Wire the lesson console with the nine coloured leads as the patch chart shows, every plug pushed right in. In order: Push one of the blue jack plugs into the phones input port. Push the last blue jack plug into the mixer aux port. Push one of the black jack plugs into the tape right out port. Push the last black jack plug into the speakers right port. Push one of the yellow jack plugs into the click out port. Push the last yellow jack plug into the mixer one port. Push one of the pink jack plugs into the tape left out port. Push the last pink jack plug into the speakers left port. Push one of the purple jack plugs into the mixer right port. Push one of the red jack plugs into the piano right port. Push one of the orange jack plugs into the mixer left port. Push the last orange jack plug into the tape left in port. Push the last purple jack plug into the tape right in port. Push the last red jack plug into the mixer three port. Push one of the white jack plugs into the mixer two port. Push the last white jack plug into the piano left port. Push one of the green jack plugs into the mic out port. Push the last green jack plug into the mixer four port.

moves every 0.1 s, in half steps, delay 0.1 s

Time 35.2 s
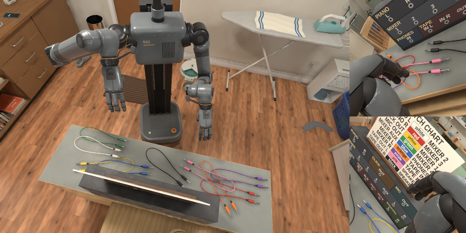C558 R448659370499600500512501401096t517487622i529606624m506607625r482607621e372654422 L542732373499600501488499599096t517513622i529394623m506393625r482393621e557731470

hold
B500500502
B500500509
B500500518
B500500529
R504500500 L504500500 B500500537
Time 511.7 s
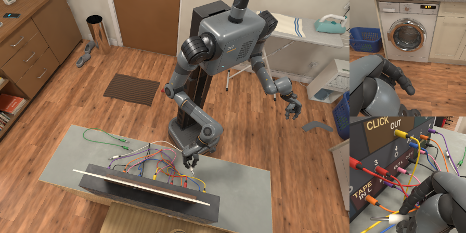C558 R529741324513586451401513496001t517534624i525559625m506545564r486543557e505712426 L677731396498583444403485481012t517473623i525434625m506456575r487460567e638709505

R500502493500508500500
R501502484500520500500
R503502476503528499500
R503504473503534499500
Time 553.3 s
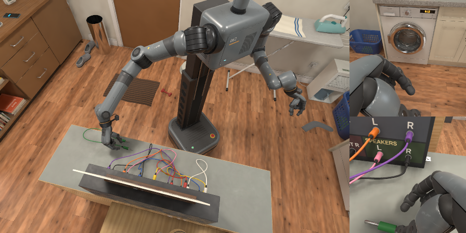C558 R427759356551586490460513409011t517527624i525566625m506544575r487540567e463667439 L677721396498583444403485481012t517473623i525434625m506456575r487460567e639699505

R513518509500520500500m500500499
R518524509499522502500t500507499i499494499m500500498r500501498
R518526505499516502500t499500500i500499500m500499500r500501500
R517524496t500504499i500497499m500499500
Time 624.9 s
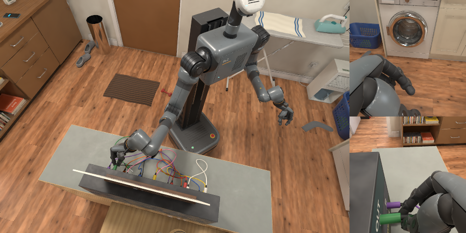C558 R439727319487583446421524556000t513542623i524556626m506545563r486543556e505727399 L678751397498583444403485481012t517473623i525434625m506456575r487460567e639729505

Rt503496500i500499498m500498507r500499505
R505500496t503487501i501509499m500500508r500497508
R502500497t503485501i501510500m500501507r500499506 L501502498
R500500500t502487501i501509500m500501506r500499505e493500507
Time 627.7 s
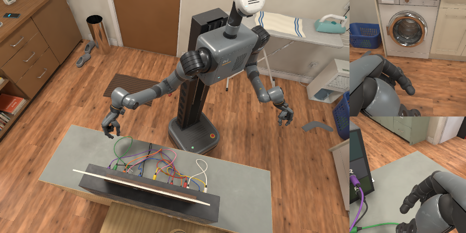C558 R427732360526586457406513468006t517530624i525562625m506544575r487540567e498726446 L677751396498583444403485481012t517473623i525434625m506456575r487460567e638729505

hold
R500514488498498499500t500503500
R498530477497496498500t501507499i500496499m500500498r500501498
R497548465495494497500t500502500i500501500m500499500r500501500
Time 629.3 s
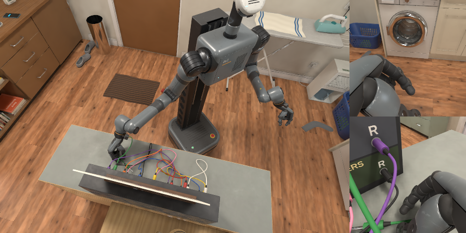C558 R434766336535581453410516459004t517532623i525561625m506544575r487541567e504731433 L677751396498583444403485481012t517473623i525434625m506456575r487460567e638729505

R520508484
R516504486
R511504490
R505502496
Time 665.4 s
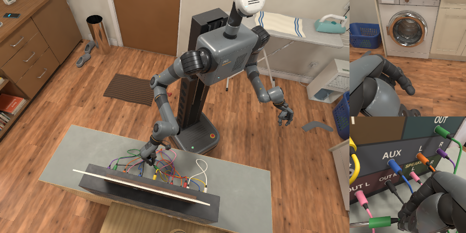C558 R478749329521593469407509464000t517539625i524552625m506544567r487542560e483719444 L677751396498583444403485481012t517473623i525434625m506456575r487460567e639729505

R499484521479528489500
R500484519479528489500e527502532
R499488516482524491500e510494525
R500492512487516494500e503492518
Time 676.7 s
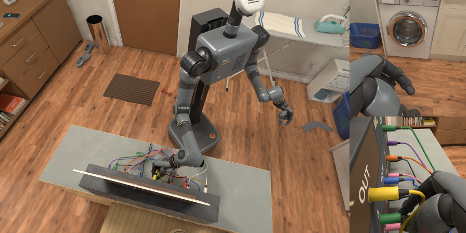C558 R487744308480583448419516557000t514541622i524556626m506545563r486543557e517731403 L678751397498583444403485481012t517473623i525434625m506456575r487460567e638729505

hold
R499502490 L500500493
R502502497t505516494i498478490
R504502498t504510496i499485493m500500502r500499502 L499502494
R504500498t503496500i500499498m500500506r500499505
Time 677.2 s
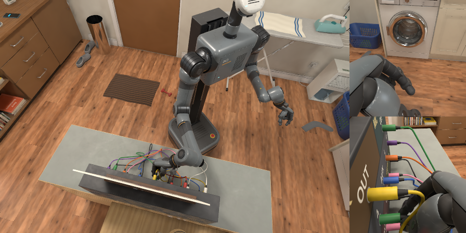C558 R487744309480582447419516556000t515541622i524556626m506545564r486542557e517732405 L677751396498583444403485481012t517473623i525434625m506456575r487460567e639729505

Rt502487501i501508499m500498509r500498509
Rt502486501i501509499m500499508r500498507
Rt501487501i501509500m500500506r500499505
R497500501t501491500i501504500
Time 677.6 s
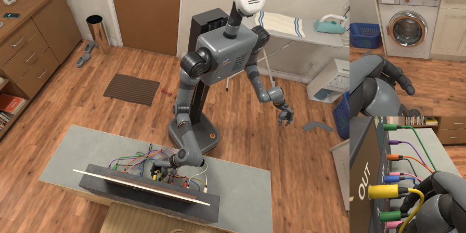C558 R487744308481582447418516555010t517528623i525565624m506543574r487540566e517732405 L678751396498583444403485481012t517473623i525434625m506456575r487460567e638729505

hold
Rt500496500i500499500 L498500499
Rt500498501
R502500501t500500501
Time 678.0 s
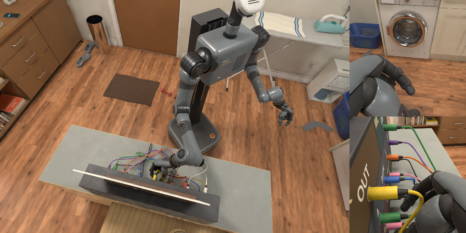C558 R487744308481582447418516555016t517523623i525566625m506544575r487540567e517732405 L677751396498583444403485481012t517473623i525434625m506456575r487460567e638729505

Rt500501501
R503500502t500502500 L502498501
R505496508t500502500
R505490518t500502500
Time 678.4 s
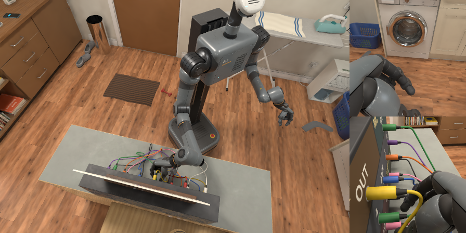C558 R487744309481582447418516555014t517525624i525566625m506544575r487540567e517732406 L677751396498583444403485481012t517473623i525434625m506456575r487460567e638729505

R508482536t500502500
R510476551t499498500i500504500
R506470561503494499500t499496499 L499500502
R498464565504486500500t500497499
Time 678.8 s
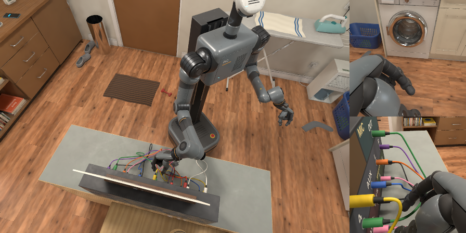C558 R489739319482583447417516553016t517524624i525569625m506544575r487540567e517734413 L678751396498583444403485481012t517473623i525434625m506456575r487460567e638729505

R489458569507476500500t500499500
R483454570508468498500e463498569
R476454570508466498500e456492572
R468456568507466500500t500497500i500503500
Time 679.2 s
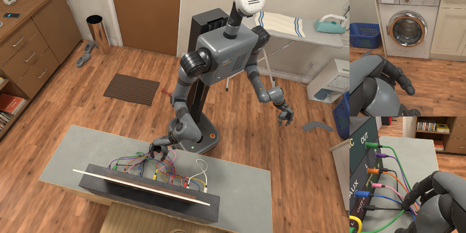C558 R486730334493585448407514535017t517523624i526570625m506544575r487540567e510733428 L677751396498583444403485481012t517473623i525434625m506456575r487460567e638729505

R449462560504468500500t500491500i501509500
R431472551503470499500t500486500i501514500
R417478544503470499500t500488500i501512500e464474567
R409482539502472501500t500492500e464472563 L500500500
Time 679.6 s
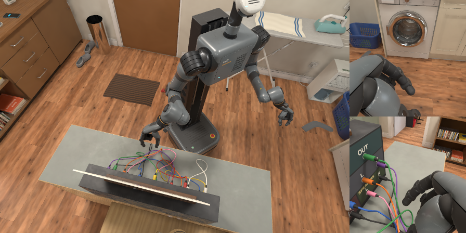C558 R473724346505587450402513513036t517511624i527583625m506544575r487540567e503729443 L677751396498583444403485481012t517473623i525434625m506456575r487460567e638729505

R404484538500474500500e470470557
R406486539500474500500e474470552
R406484539500474500500e472468546
R406486539500474500500
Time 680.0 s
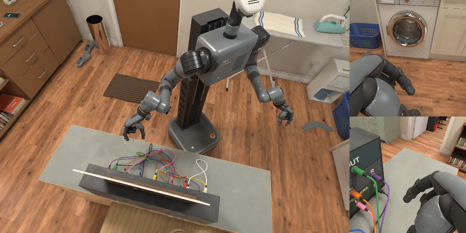C558 R453721354515587452401513492041t516507624i527585625m506544575r487540567e496722454 L678751396498583444403485481012t517473623i525434625m506456575r487460567e638729505

R404486538500474500500
R406486539500474500500
R409484539500474500500
R415484536500476500500
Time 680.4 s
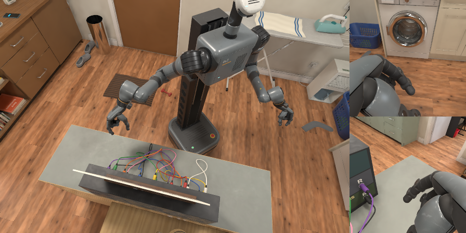C558 R435718361523587456404513475041t516507624i527585625m506544575r487540567e490716459 L677751396498583444403485481012t517473623i525434625m506456575r487460567e638729505

R436488525500480500500
R459494516500488500500
R480498509
R496498502
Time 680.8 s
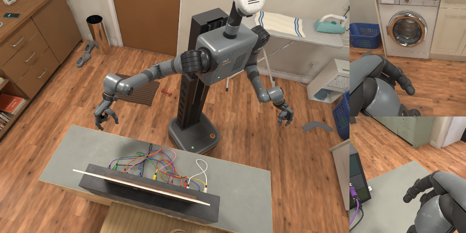C558 R422716366529586459408513464041t516507624i527585625m506544575r487540567e483710461 L677751396498583444403485481012t517473623i525434625m506456575r487460567e638729505

R503498499499500502500
hold
R500502500500500500500
hold
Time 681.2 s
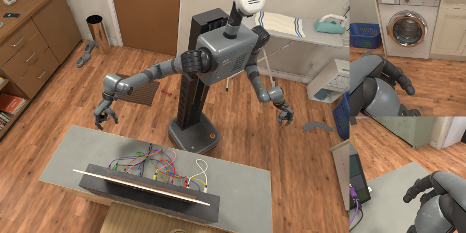C558 R423715366528586459408513463041t516507624i527585625m506544575r487540567e483710461 L678751396498583444403485481012t517473623i525434625m506456575r487460567e638729505

hold
hold
hold
hold
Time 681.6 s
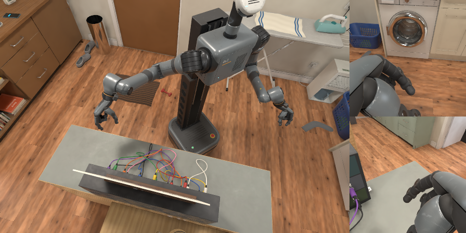C558 R422716366528587459408513463041t516507624i527585625m506544575r487540567e483710461 L677751396498583444403485481012t517473623i525434625m506456575r487460567e638729505

hold
hold
hold
hold
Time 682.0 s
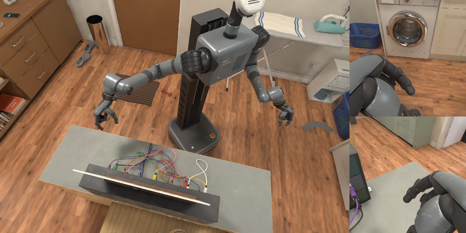C558 R422716366528587459408513463041t516507624i527585625m506544575r487540567e483710461 L677751396498583444403485481012t517473623i525434625m506456575r487460567e638729505

done
